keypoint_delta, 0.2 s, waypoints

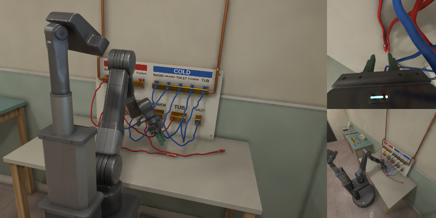R 37 636 1239, 48 87 -12, 23 0 97, 36. Base. Camera 1531, 2 34 94, 100 -6 0

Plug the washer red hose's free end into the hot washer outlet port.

R510517509502500501501499501 B500500500
